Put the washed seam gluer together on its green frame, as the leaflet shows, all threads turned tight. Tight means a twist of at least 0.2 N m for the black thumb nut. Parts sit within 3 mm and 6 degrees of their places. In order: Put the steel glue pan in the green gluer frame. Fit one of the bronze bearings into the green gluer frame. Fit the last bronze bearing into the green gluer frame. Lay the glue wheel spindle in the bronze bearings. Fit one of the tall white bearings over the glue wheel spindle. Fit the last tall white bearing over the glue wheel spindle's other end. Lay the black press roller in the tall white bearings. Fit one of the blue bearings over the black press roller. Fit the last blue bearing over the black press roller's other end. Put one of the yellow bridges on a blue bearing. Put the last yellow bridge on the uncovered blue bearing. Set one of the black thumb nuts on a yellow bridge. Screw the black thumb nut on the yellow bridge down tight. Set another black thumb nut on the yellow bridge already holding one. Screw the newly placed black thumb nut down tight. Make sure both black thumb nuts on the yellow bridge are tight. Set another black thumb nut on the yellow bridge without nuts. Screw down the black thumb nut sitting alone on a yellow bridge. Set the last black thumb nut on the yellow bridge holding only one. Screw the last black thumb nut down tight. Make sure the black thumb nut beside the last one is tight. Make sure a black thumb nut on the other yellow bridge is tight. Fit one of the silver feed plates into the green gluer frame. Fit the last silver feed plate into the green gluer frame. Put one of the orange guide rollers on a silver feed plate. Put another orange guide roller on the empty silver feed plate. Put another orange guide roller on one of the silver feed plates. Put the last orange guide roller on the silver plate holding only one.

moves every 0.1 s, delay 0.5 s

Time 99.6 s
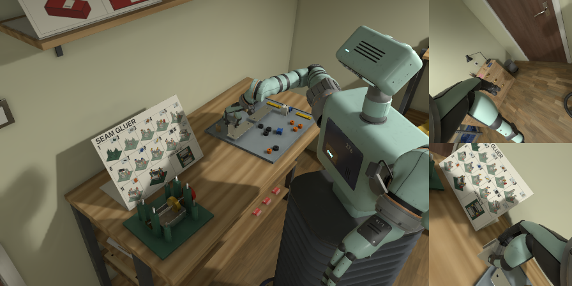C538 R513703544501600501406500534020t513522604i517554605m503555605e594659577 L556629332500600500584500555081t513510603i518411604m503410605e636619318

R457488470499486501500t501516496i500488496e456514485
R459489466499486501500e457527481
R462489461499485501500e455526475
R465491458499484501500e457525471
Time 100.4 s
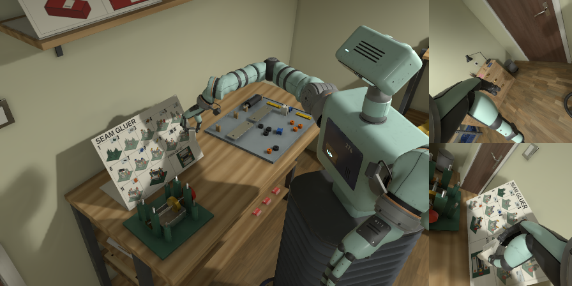C538 R474693518501600501400501492020t512522604i518554605m503555605e550657567 L555629332500600500584500555081t513510603i518411604m503410605e636619318

R482497447499485500500
R486499446499485500500
R489500445499486501500
R490500445499486501500
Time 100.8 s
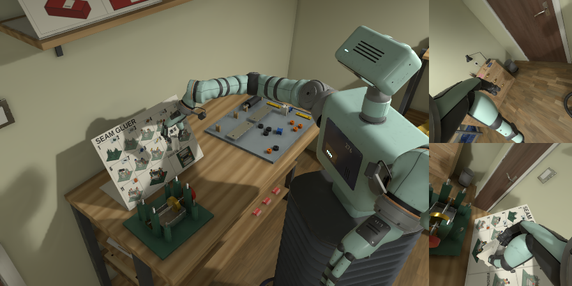C538 R459690498500600501405501469020t512522604i518554605m503555605e533664551 L555629332500600500584500555081t513510603i518411604m503410605e636619318

R490501445499486501500
R491504446499486500500
R492511451500487500500
R494518459499490501500
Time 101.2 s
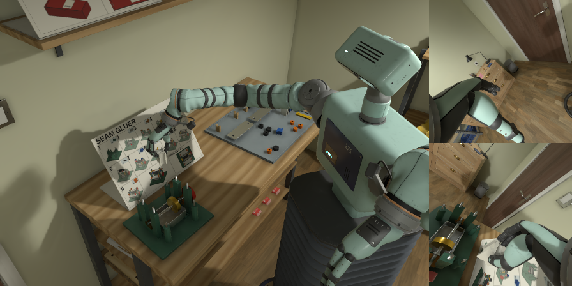C538 R451689475501600501414501449020t512522604i518554605m503555605e521666534 L555629332500600500584500555081t513510603i518411604m503410605e636619318

R497524473499493501500
R499524486t503517495m500496499
R501520495
R502513499500499500500
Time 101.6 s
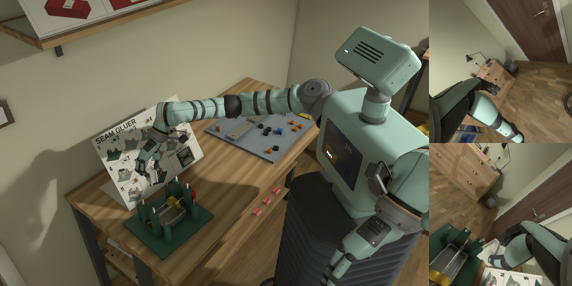C538 R447690452501600501427501432020t512522604i518554605m503555605e514665514 L555629332500600500584500555081t513510603i518411604m503410605e636619318

R501506500
hold
hold
hold
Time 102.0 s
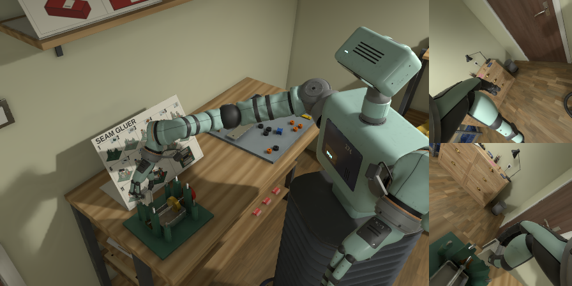C538 R445700442500600501433501426020t512522604i518554605m503555605e514669507 L555629332500600500584500555081t513510603i518411604m503410605e636619318

hold
hold
R503498502
hold
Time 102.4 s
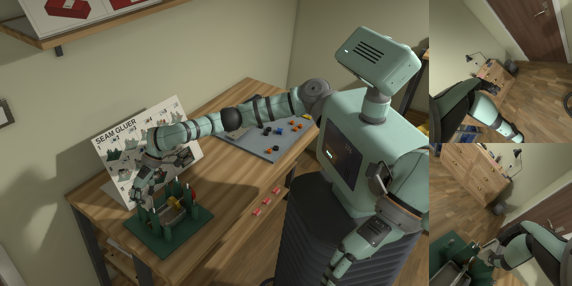C538 R445703441500600501433501425020t513522604i518554605m503555605e514670506 L555629332500600500584500555081t513510603i518411604m503410605e636619318

hold
hold
hold
hold
hold
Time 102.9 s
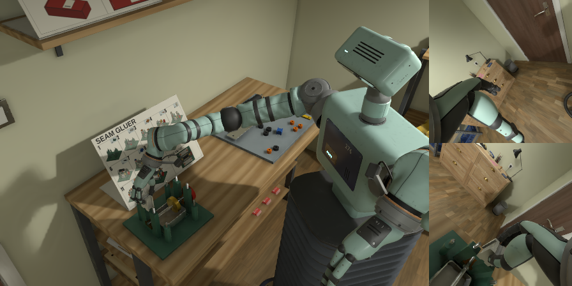C538 R445703442500600501433501426020t513522604i518554605m503555605e514670507 L555629332500600500584500555081t513510603i518411604m503410605e636619318

R501499501499501500500
R502500501
R502500502499501501500
R501501501499502501500
R501503501
R502503501
R501503501
R501503501
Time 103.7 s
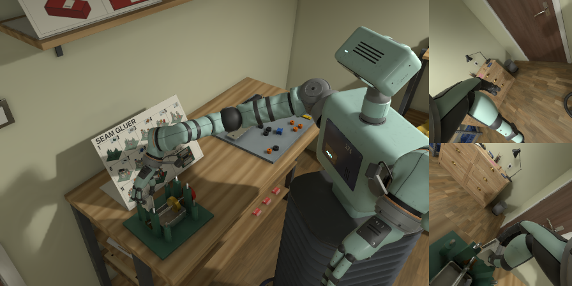C538 R445703442500600500433500426020t513522604i518554605m503555605e514671507 L555629332500600500584500555081t513510603i518411604m503410605e636619318

R501502501
hold
hold
hold
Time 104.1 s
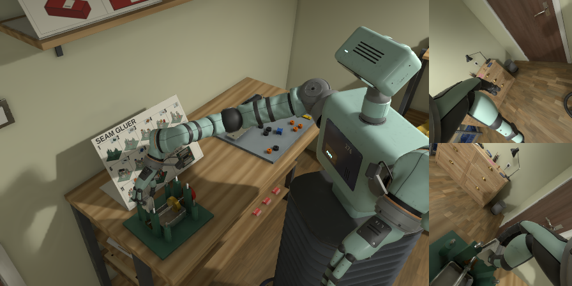C538 R445705442500600499431499427020t513522604i518554605m503555605e515672507 L555629332500600500584500555081t513510603i518411604m503410605e636619318

R501503501
R501509501
R501514502
R501518502
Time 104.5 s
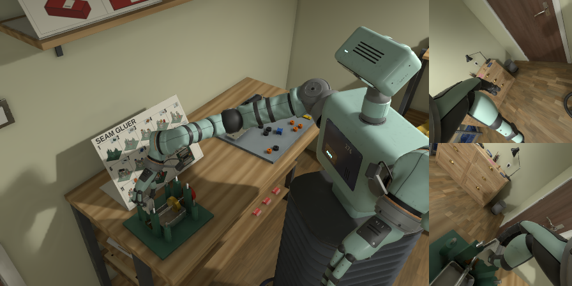C538 R445706442500600499431499427020t513522604i518554605m503555605e515672507 L555629332500600500584500555081t513510603i518411604m503410605e636619318

R501520501
R501518501
R501514501
R501511501
